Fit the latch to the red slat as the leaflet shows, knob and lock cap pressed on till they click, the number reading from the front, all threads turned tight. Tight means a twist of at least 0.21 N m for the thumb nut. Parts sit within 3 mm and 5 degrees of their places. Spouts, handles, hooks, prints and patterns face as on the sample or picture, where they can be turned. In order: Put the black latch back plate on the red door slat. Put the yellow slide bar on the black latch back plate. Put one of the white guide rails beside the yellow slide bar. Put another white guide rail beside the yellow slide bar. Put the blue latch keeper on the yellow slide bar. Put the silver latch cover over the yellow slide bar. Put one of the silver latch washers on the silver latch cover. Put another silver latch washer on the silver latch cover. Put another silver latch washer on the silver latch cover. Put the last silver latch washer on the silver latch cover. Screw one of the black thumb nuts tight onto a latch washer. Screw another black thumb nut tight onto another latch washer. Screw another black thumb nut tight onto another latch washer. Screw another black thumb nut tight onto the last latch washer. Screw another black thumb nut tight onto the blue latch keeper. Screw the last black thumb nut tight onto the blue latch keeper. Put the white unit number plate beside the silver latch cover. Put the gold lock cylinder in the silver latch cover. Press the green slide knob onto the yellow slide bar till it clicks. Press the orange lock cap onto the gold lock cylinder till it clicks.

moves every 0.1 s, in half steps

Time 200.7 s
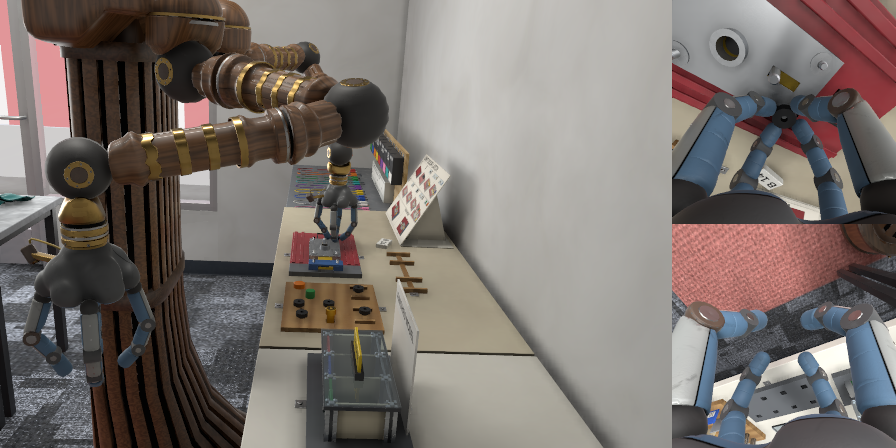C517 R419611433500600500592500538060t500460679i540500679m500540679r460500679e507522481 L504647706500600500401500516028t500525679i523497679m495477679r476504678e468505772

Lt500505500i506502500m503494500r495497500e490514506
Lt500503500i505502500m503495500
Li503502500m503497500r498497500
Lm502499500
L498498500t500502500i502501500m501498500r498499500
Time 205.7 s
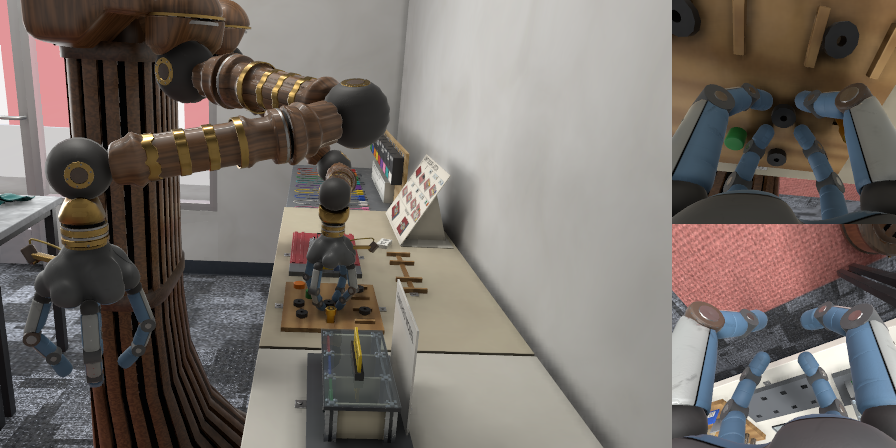C517 R419611433500600500592500538060t500460679i540500679m500540679r460500679e507521481 L502652587500600500585500447043t500531679i532500679m500468679r468500678e499585692

Lt500495500i496500500m500505500r504500500
Lt500495500i496500500m500505500
Lt500495500i495500500m500505500r504500500
Lt500495500i495500500m500505500r504500500
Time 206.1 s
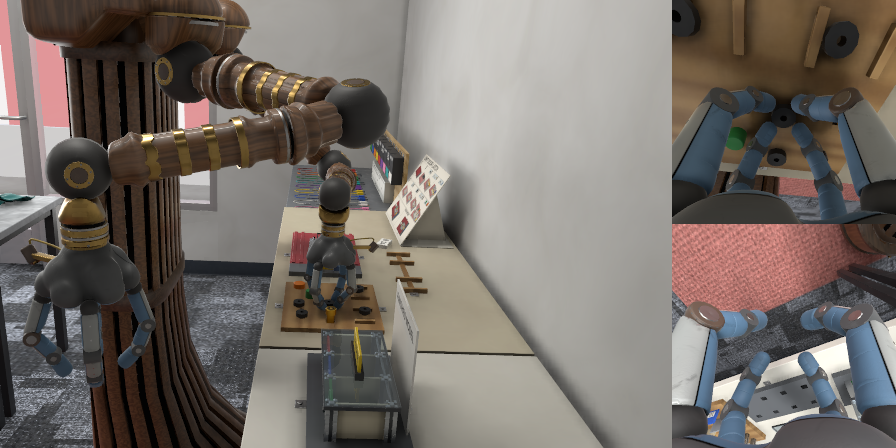C517 R419611433500600500592500538060t500460679i540500679m500540679r460500679e507521481 L502652587500600500585500447030t500525679i526500679m500474679r473500679e499585692

Lt500495500i495500500m500505500r504500500
Lt500495500i495500500m500505500r504500500
Lt500499500i495500500m500501500r504500500
Lt500500499i500500499r504500500
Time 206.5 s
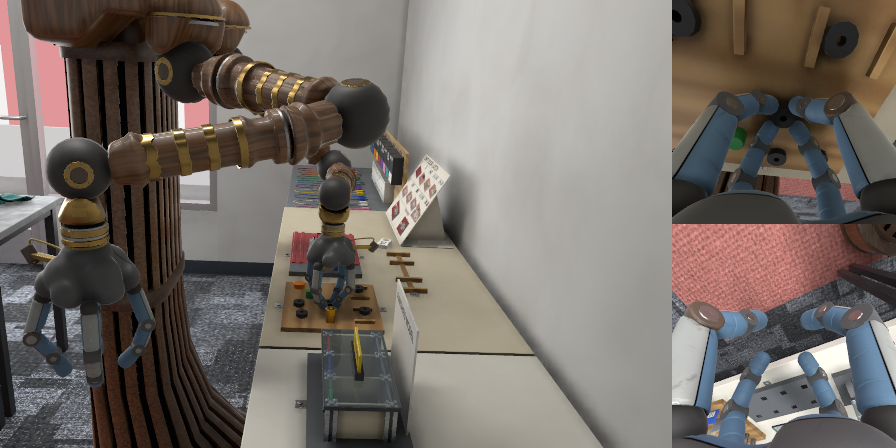C517 R419611433500600500592500538060t500460679i540500679m500540679r460500679e507521481 L502652587500600500585500447026t500522680i523500680m500476680r477500679e499585692

Li501500499r505500500
Lt500494498i493500497m500508497r504500498
Lt500490496i485500494m500515493r510500494
L500496502t500488494i482500492m500517491r513500492
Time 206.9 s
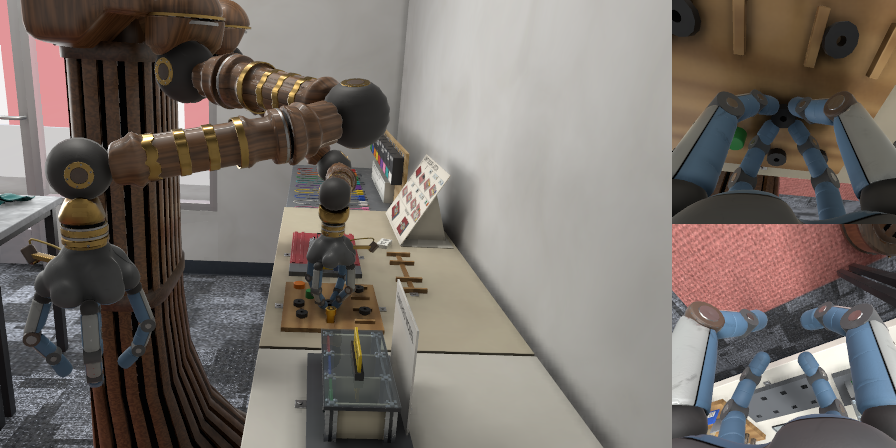C517 R419611433500600500592500538060t500460679i540500679m500540679r460500679e507521481 L502652587500600500585500447023t500521679i522500679m500478679r479500678e499585692

L500482502t500489494i484500492
L497468505500498500500m500516492
L494462515500492500500t500490495e498500508
L495462530500484500500e496498522
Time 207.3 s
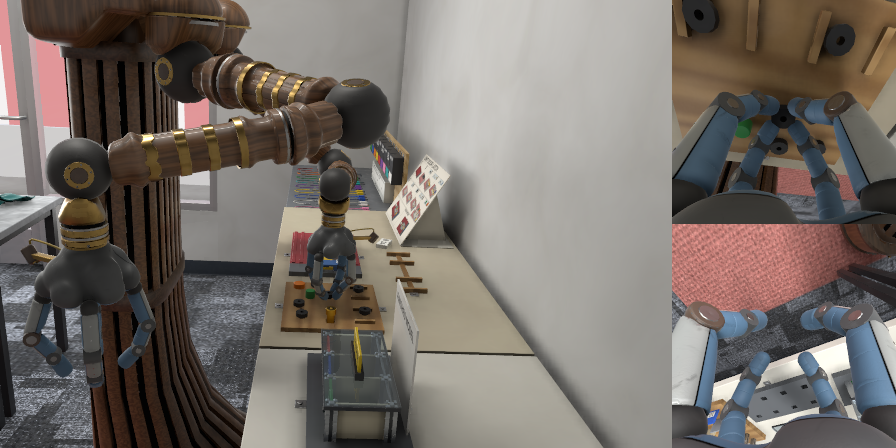C517 R419611433500600500592500538060t500460679i540500679m500540679r460500679e507521481 L502646589500600499587500450022t500520679i521500679m500478679r479499678e500585693

L491468551500474500500t500489494i483499491m500517491r514501492e507480545
L490476572500466500500t500487493i481499489m500519489r516501491e506470566
L488482588500460500500t500486492i479499488m500521488r518501490e498468582
L486488595501456502500m500522488e476484587
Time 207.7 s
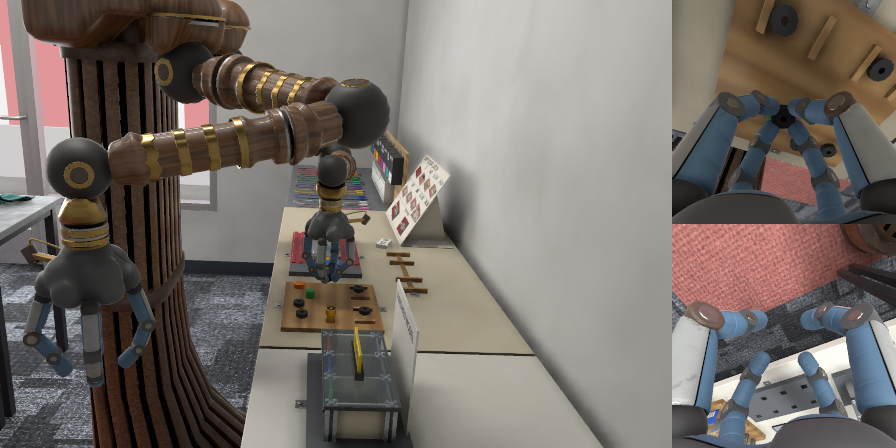C517 R419611433500600500592500538060t500460679i540500679m500540679r460500679e507522481 L500641605501600499597499476022t500520678i521500679m500478679r479500678e499580707

L485492597501452502500e461494587
L484492597502448500500e465480588
L485492597502446500500e457484588
L486492595501446502500
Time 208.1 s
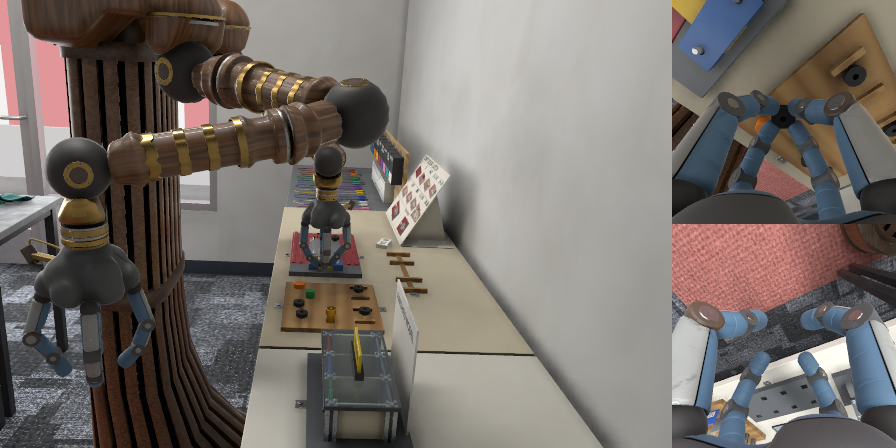C517 R419611433500600500592500538060t500460679i540500679m500540679r460500679e507522481 L497639626501600499599499515022t500520678i521500679m500478679r479500678e490577728

L486494595501446502500e434498580
L486492595502444500500e446472583
L486492595502444500500e438472579
L486492594501444502500
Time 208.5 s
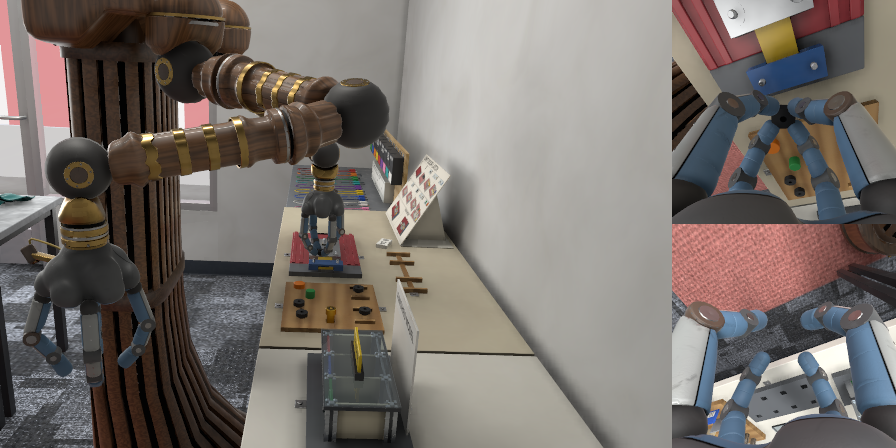C517 R419611433500600500592500538060t500460679i540500679m500540679r460500679e507522481 L494637647501600499584500555022t500520678i521500679m500478679r479500678e475574747

L486494594501444502500
L486494595502446500500
L486492595502446500500
L486492595502446500500
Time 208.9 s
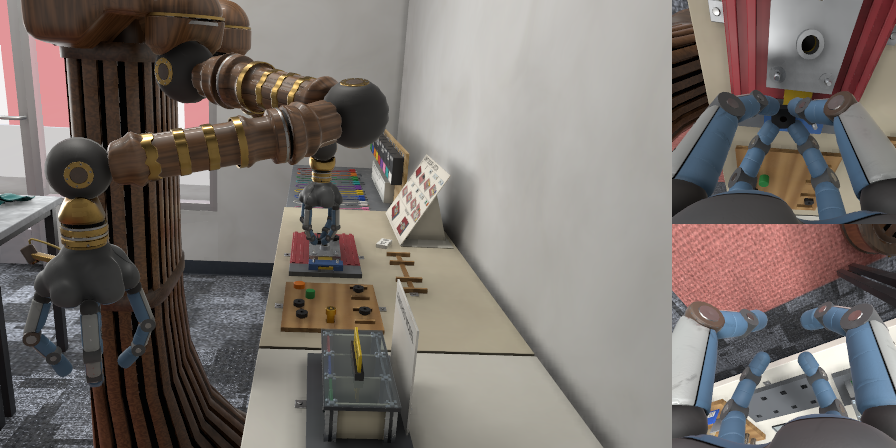C517 R419611433500600500592500538060t500460679i540500679m500540679r460500679e507522481 L491636667500600499554500584022t500520678i521500679m500478679r479500678e452573761

L486492594502448500500e391496538
L486492595502448500500
L486492595500450500500
L486494595500454500500e411456535
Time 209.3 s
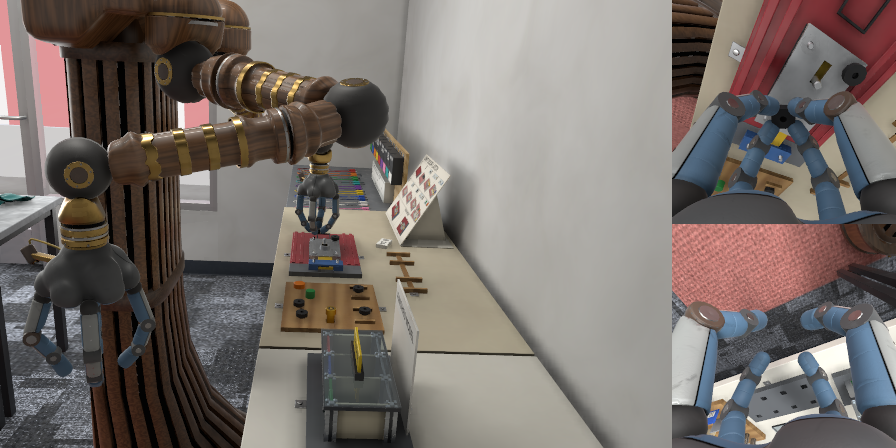C517 R419611433500600500592500538060t500460679i540500679m500540679r460500679e507522481 L489634688501600499517501598022t500520678i521500679m500478679r479500678e426570769

L485500589502458500500t500487493i480499489m500521489r517501490e431444534
L488508579502464500500m500520489e435464521
L491516560500472500500t500486493i479499488m500522488r518501490e443488504
L493524542500480500500t500489495i483499491m500518491r514501493e460502496
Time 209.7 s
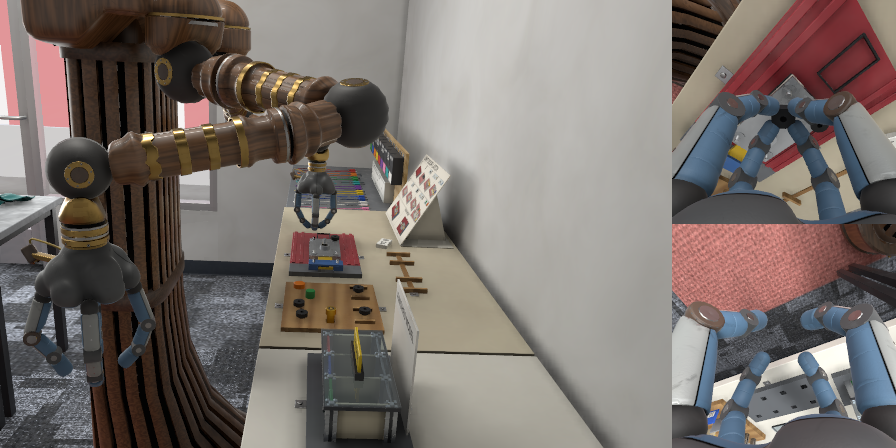C517 R419611433500600500592500538060t500460679i540500679m500540679r460500679e508522481 L487636703500600500494500600022t500520679i521500679m500478679r479500678e410562774

L495528521502486500500t500490495i485499492m500516492r512501494
L498526508502490500500
L500514500
L498504500
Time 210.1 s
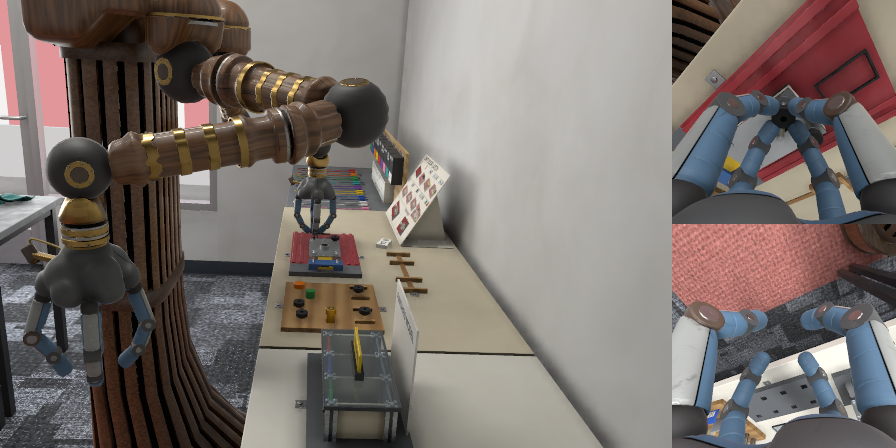C517 R419611433500600500592500538060t500460679i540500679m500540679r460500679e508522481 L486641705500600500486500599022t500520679i521500679m500478679r479500678e407564772

hold
hold
L498504501498500500500
L497510503
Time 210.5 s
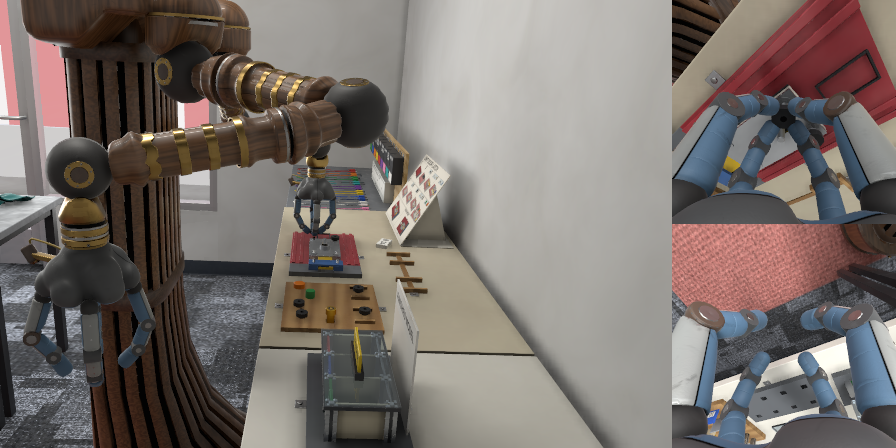C517 R419611433500600500592500538060t500460679i540500679m500540679r460500679e508522481 L486642705500600500486500599022t500520679i521500679m500478679r479500678e407564772

L497514503
L498514501
L498512500
L498508500
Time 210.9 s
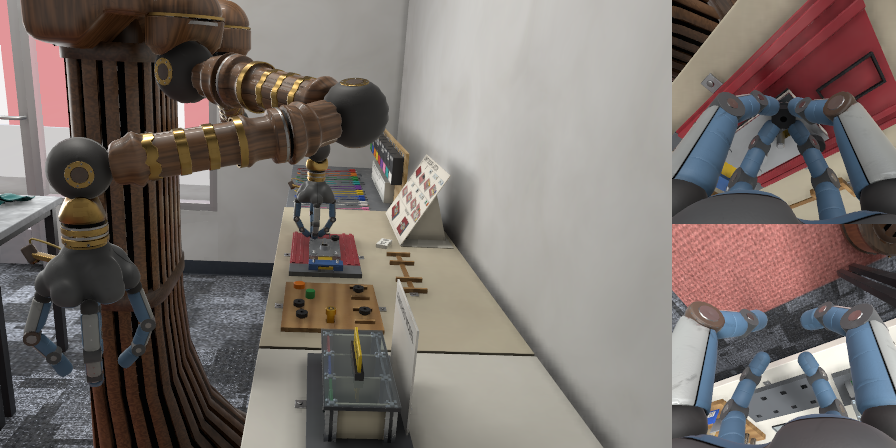C517 R419611433500600500592500538060t500460679i540500679m500540679r460500679e508522481 L486645706500600500486500599022t500520679i521500679m500478679r479500678e406565772

Lm501516492
L498500501i484499492m501517491r514501492
Li485499493m501516492r513501493
hold
L498500501500508500500
L498500501500546500500t501489494i483499491m501518490r515501492
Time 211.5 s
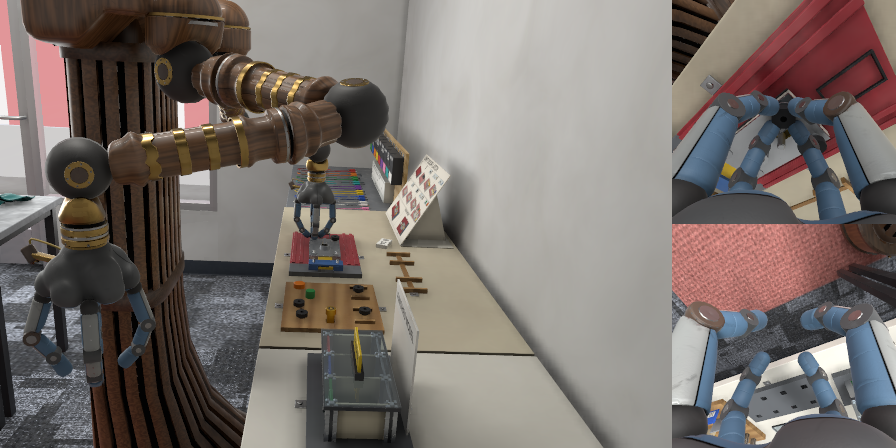C517 R419611433500600500592500538060t500460679i540500679m500540679r460500679e508522481 L486645706500600500493500600022t500520679i521500679m499478679r479500678e406565772

L498500501500588500500t501490495i485500492m501516492r513501493
L498500501500606500500m502517491r514500492
L498500501498610500500t501488494i483500491m502519490r516500491
L498500501498610500500t501486493i481500490m502521489r518500490
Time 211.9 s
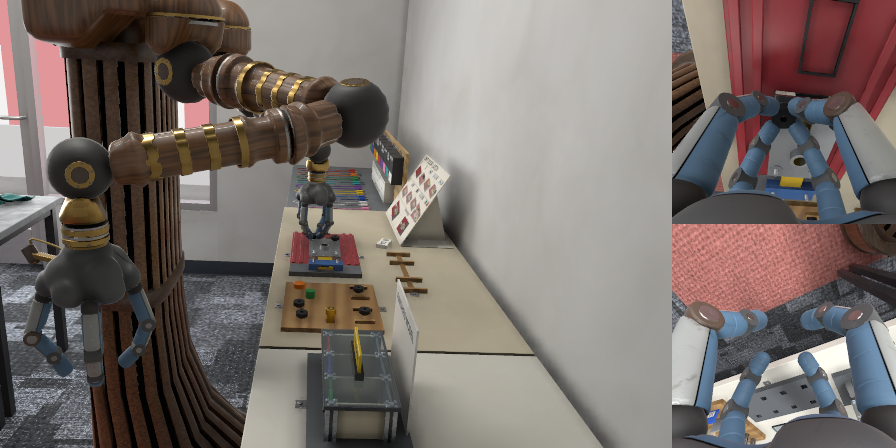C517 R419611433500600500592500538060t500460679i540500679m500540679r460500679e508522481 L486645706500600500566500575022t500520679i521500679m499478679r479500678e419547780

L496500501500610500500t501486492i480500488m502522488r519500489
L496500501500610500500
L496500501498610501500i480500489m502521488
L495500503498610501500
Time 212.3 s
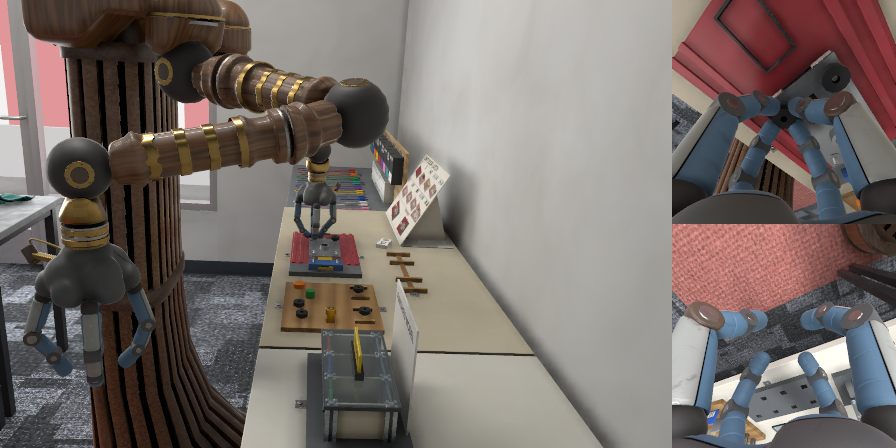C517 R419611433500600500592500538060t500460679i540500679m500540679r460500679e508522481 L486645705499600500600501501022t500520679i520500678m500479679r479500678e435528783

L495500503500610500500
L495500503500610500500
L497500503500610500500
L497500503500610502500
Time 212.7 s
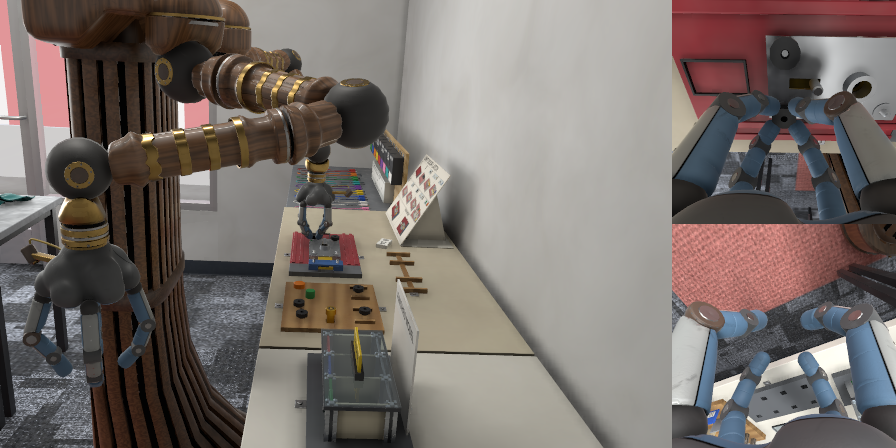C517 R419611433500600500592500538060t500460679i540500679m500540679r460500679e507522481 L486645705500600501568500426022t500521679i521501679m500479679r479501678e451511780

L497500503500608502500
L497500503500606500500e583428457
L497498503500602500500e573440457
L497498503500598502500e544462472
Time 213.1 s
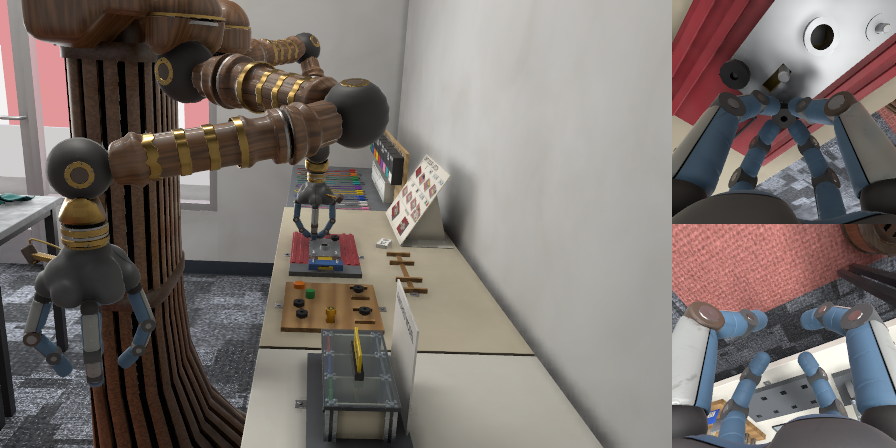C517 R419611433500600500592500538060t500460679i540500679m500540679r460500679e507522481 L486645705500600501495501400022t500521679i521501679m500479679r479500678e467497772

L497500503500596502500e520486487
L497500503500596500500e505498497
L497498503500596500500e500500500
L497500503500596500500e502500499
